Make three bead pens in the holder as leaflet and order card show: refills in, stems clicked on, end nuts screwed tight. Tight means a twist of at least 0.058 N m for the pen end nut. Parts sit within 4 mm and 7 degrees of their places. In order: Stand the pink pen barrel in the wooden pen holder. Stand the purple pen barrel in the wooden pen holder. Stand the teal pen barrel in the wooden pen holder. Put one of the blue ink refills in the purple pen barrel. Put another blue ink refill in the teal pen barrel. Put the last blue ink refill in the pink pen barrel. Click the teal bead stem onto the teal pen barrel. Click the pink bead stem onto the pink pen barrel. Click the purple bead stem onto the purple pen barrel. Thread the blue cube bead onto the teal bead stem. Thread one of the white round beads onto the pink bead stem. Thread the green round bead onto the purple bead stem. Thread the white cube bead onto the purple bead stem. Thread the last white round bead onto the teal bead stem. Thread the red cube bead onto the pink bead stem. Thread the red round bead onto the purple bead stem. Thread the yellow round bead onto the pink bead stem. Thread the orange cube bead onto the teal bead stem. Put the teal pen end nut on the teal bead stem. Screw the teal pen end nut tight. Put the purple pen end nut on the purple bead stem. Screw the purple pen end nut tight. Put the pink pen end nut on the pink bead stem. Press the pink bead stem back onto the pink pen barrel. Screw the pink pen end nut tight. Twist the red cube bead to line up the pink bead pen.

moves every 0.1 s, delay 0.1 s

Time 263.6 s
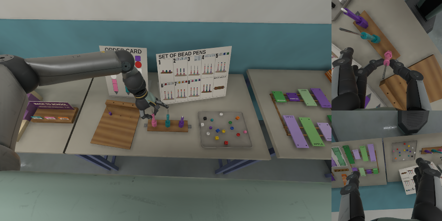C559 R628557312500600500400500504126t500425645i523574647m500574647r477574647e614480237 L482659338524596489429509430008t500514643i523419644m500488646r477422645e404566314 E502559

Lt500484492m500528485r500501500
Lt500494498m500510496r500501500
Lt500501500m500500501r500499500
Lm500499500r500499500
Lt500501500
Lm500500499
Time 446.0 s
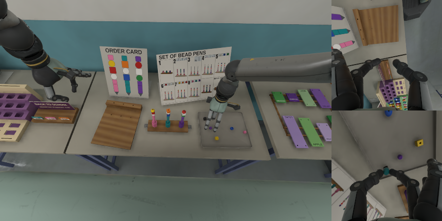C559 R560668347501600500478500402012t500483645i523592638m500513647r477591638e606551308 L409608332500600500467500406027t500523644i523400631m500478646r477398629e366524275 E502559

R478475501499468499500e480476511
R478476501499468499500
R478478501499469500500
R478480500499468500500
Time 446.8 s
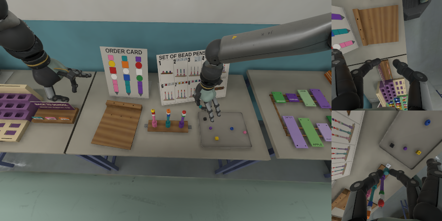C559 R542650348504600500565497424012t500483645i523591638m500513647r477591638e591534314 L409609332500600500467500406027t500523644i523400631m500478646r477398629e367524275 E502559

R480484498499468501500e485492503
R481485497499468501500e485494503
R480485497499468501500
R479486496499468501500
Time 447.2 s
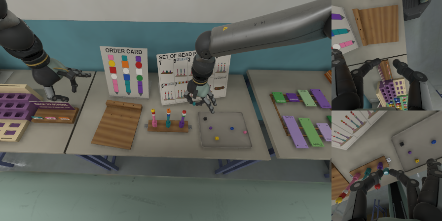C559 R532642347504600499595496469012t500483645i523591638m500513647r477591638e584529315 L409608332500600500467500406027t500523644i523400631m500478646r477398629e367524275 E502559

R479487495499468501500
R479487494500468501500
R480488493500468502500
R480490492499468502500
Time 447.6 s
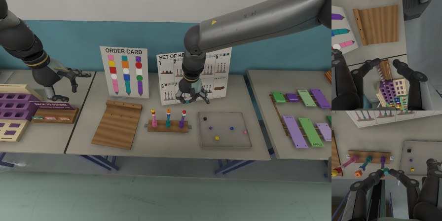C559 R523636345504600500598496517012t500483645i523591638m500513647r477591638e576523315 L409609332500600500467500406027t500523644i523400631m500478646r477398629e367524275 E502559

R479491492499468501500
R479492491500468501500
R480494490500468502500
R481497489500469502500
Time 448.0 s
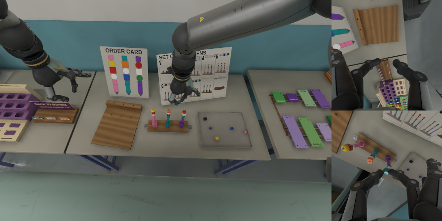C559 R513633342503600500579498562012t500483645i523591638m500513647r477591638e569518315 L409609332500600500467500406027t500523644i523400631m500478646r477398629e367524275 E502559

R483500489500471501500
R487503491500475501500
R491507493500480501500
R496510495500486501500
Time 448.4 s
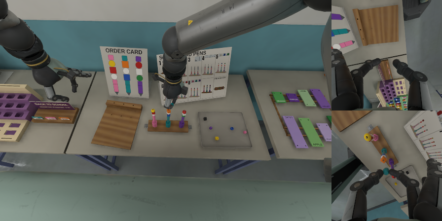C559 R506633338501600501545499589012t500483645i523591638m500513647r477591638e563516315 L409609332500600500467500406027t500523644i523400631m500478646r477398629e367524275 E502559

R499511497500491500500
R501506499
hold
hold
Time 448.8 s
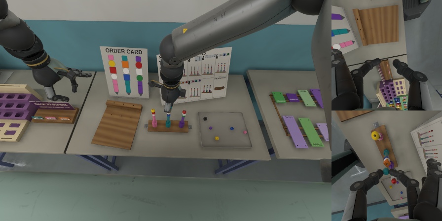C559 R504637337501600501531499595012t500483645i523591638m500513647r477591638e560517315 L409609332500600500467500406027t500523644i523400631m500478646r477398629e367524275 E502559

hold
hold
R502500499
hold
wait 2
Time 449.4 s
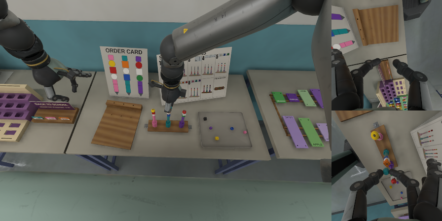C559 R505637337501600501531499595012t500483645i523591638m500513647r477591638e560517315 L409609332500600500467500406027t500523644i523400631m500478646r477398629e367524275 E502559

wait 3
R500500500
R499501501500499501500
R498502501500500502500
R498502501
R498502501500500501500
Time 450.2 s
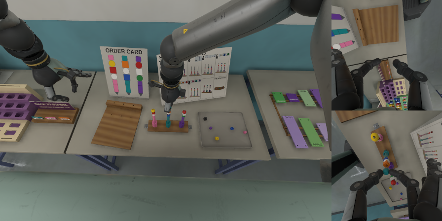C559 R504638338500600501531499595012t500483645i523591638m500513647r477591638e560518316 L409609332500600500467500406027t500523644i523400631m500478646r477398629e367524275 E502559

R498503501500500501500
R500504500500500501500
R502498498500500500500
hold
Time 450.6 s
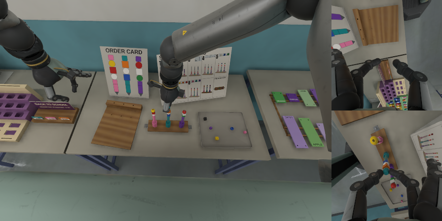C559 R503639338499600500531500595012t500483645i523591638m500513647r477591638e560520316 L409609332500600500467500406027t500523644i523400631m500478646r477398629e367524275 E502559

hold
hold
hold
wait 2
R501500499500500501500
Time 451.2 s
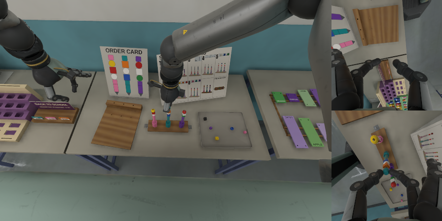C559 R503639338499600500531500595012t500483645i523591638m500513647r477591638e560519316 L409609332500600500467500406027t500523644i523400631m500478646r477398629e367524275 E502559

hold
hold
R501500499
R501502499
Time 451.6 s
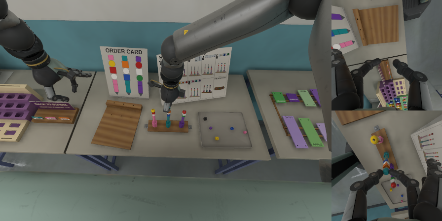C559 R503639338498600500531500595012t500483645i523591638m500513647r477591638e561519316 L409609332500600500467500406027t500523644i523400631m500478646r477398629e367524275 E502559

R501504499
R501505499
R501504499
R501502499
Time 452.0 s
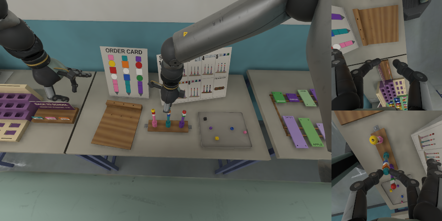C559 R503640338498600500531500595012t500483645i523591638m500513647r477591638e560521316 L409609332500600500467500406027t500523644i523400631m500478646r477398629e367524275 E502559

R501502498
R501502498
R501499499
hold
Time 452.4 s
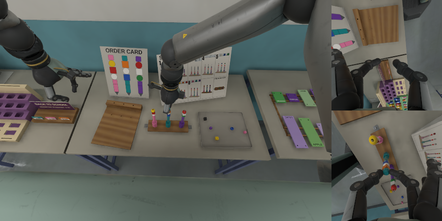C559 R503642338498600500531500595012t500483645i523591638m500513647r477591638e560521317 L409609332500600500467500406027t500523644i523400631m500478646r477398629e367524275 E502559

hold
hold
hold
hold
R501499498500504499500
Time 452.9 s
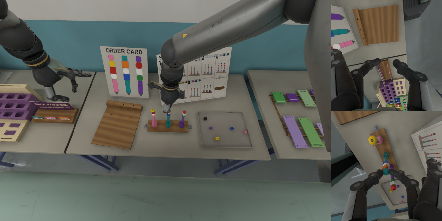C559 R503641338498600500531500595012t500483645i523591638m500513647r477591638e560521317 L409609332500600500467500406027t500523644i523400631m500478646r477398629e367524275 E502559

R501499498500509498500
R501500498500517499500
R501500498500525500500
R501499498500538499500
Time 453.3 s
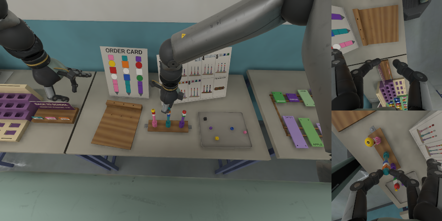C559 R503641338500600500544500590012t500483645i523591638m500513647r477591638e560522317 L409609332500600500467500406027t500523644i523400631m500478646r477398629e367524275 E502559

R501500498500548499500
R501500498500552499500
R501500497500553500500
R501500497500553500500
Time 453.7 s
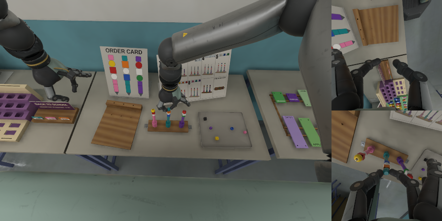C559 R503641338500600500594500534012t500483645i523591638m500513647r477591638e563528319 L409609332500600500467500406027t500523644i523400631m500478646r477398629e367524275 E502559

R501500497500553499500
R501500498499553499500e503513502
R500500498499553499500
R500500498500553499500
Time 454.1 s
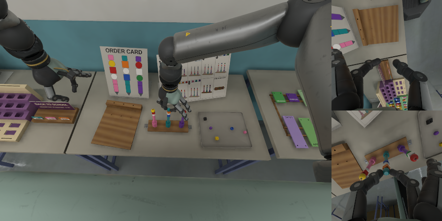C559 R502641337500600500590500456012t500483645i523591638m500513647r477591638e567534320 L409608332500600500467500406027t500523644i523400631m500478646r477398629e367524275 E502559

R501500498500553499500
R501500498500553499500e502511501
R501500499500554499500e496501500
R501500499500553499500
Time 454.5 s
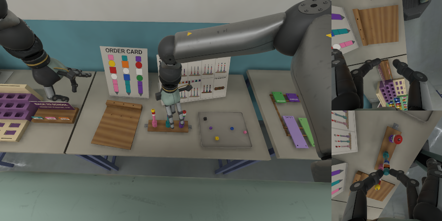C559 R502641337500600500540500408012t500483645i523591638m500513647r477591638e569540320 L409608332500600500467500406027t500523644i523400631m500478646r477398629e367524275 E502559

R501499500500553499500e498500500
R501500500500552499500
R501500500500553499500e496497500
R501500499500553499500
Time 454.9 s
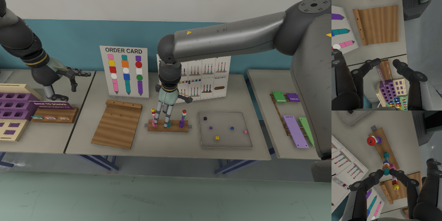C559 R502640337500600500453500412012t500483645i523591638m500513647r477591638e569540320 L409608332500600500467500406027t500523644i523400631m500478646r477398629e367524275 E502559

R501499499500553499500e500502501
R502499499500553499500e501501501
R502499500500553499500e499500500
R502500499500553499500e499500500
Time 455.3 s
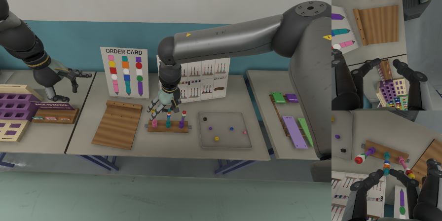C559 R502642338500600500404500472012t500484645i523591638m500513647r477591638e569541320 L409609332500600500467500406027t500523644i523400631m500478646r477398629e367524275 E502559

R502499499500554499500e499500500
R502499499500553500500e500500500
R502500498500553499500e500504500
R502499498500552499500e499500500
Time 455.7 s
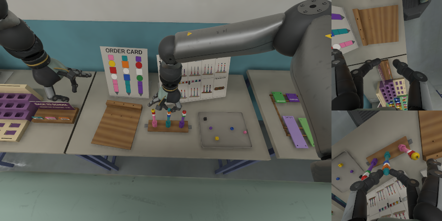C559 R503641338500600500413500550012t500484645i523591638m500513647r477591638e569540320 L409609332500600500467500406027t500523644i523400631m500478646r477398629e367524275 E502559

R501499498500551499500e498500500
R501499499501544499500
R502500498500534500500
R502499499500520500500
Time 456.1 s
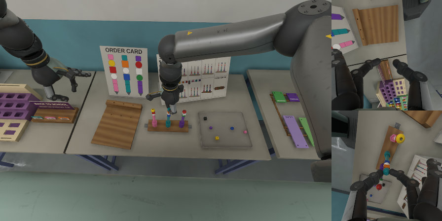C559 R503641338500600500467500594011t500484645i523591638m500513647r477591638e569540320 L409608332500600500467500406027t500523644i523400631m500478646r477398629e367524275 E502559

hold
hold
hold
R501500498500499500500t500502500m500497499
R501500498500497500500t500499500m500499500
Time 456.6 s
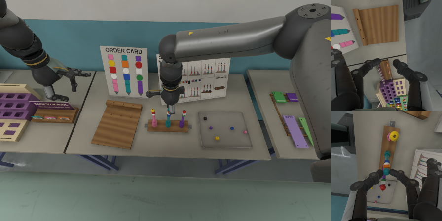C559 R503641338500600500477500597011t500484645i523591638m500513647r477591638e570542320 L409608332500600500467500406027t500523644i523400631m500478646r477398629e367524274 E502559

R501499499500494500500m500501500
R501499499500491500500m500501500
R501499499500483501500t500499500m500501500
R500499499500474501500t500498500m500502500e497492500
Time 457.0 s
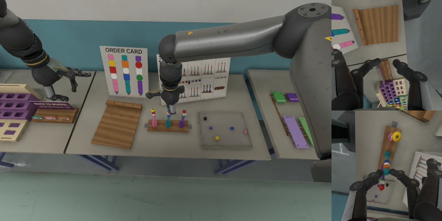C559 R503641338500600500469500595014t500482645i523591638m500514647r477591638e570542320 L409608332500600500467500406027t500523644i523400631m500478646r477398629e367524275 E502559

R500499499501462501500t500495500i500501500m500505500r500501500
R500499499501451501500i500506496m500506500r500506496
R500499498500446501500t500498499i500508494m500504499r500508494e492485499
R500498499500446501500i500507494r500508494
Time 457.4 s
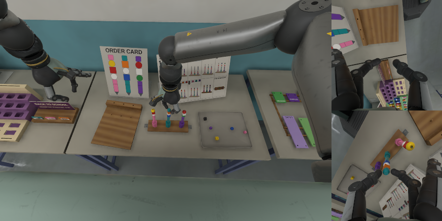C559 R503641337500600500424500564022t500479645i523594637m500518647r477593637e568538320 L409608332500600500467500406027t500523644i523400631m500478646r477398629e367524275 E502559

R500499499500446501500i500506495r500506495
R500499498500446501500r500504497e491486498
R500499499501445501500i500502498
R501499499501446501500r500503497
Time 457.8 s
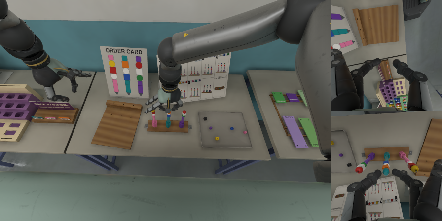C559 R502641337500600500401500488023t500479645i523602630m500520646r477600631e565531319 L409609332500600500467500406027t500523644i523400631m500478646r477398629e367524275 E502559

R500499499500446501500i500501499r500502498e489485497
R500498499500445501500i500503497r500502498
R501499499500445501500r500503497
R501499499500445501500
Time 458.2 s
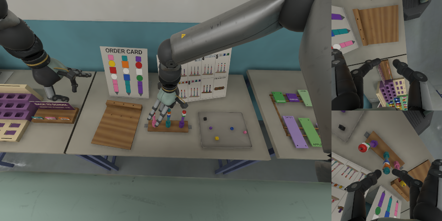C559 R502641337500600500441500420024t500478644i523600631m500520646r477600631e561525318 L409609332500600500467500406027t500523644i523400631m500478646r477398629e367524275 E502559

R501499499501446501500e494494498
R502499498501446501500e500503501
R502499499500446501500e500503501
R502499500500445501500e498501500
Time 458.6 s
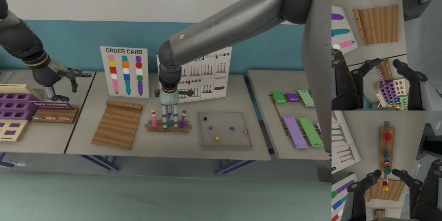C559 R502642337500600500508500400024t500479644i523600631m500520646r477601631e559522317 L409609332500600500467500406027t500523644i523400631m500478646r477398629e367524275 E502559

R501499499501445501500e499501500
R500499499501446501500e498500500
R501499499500446500500e499502501
R501499499500445500500e498502501
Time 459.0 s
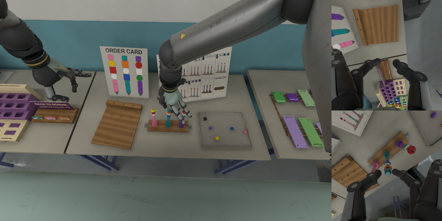C559 R503641337500600500579500439024t500478644i523600631m500520646r477601631e559521317 L409608332500600500467500406027t500523644i523400631m500478646r477398629e367524275 E502559

R501500499500445501500e499500500
R501500499500446501500e500501500
R501499499500446501500e499501500
R501499500501447501500e500502501
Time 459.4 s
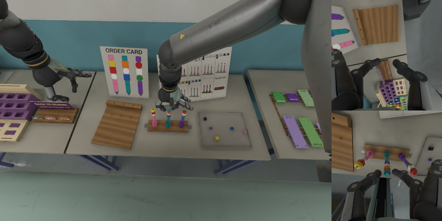C559 R503642337500600500599500517024t500479644i523600631m500520646r477601631e559522317 L409609332500600500467500406027t500523644i523400631m500478646r477398629e367524275 E502559

R501499499501446501500
R500499499500447501500
R500499499500455500500
R501499499500465500500
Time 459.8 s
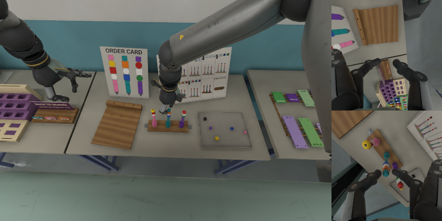C559 R502642338500600500548500588024t500479644i523600631m500520646r477601631e557520316 L409609332500600500467500406027t500523644i523400631m500478646r477398629e367524275 E502559

R501499499500481501500
R501499499500494501500
hold
hold
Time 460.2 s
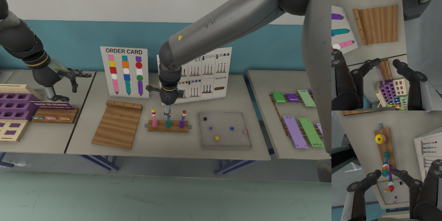C559 R503642338500600500516500599024t500479644i523600631m500520646r477601631e555517315 L410609332500600500467500406027t500523644i523400631m500478646r477398629e367524275 E502559

R502499498t500501500i500502498m500499500r500502498
R502498497t500504500m500496500
hold
R502499499t500504500i500503497m500496500
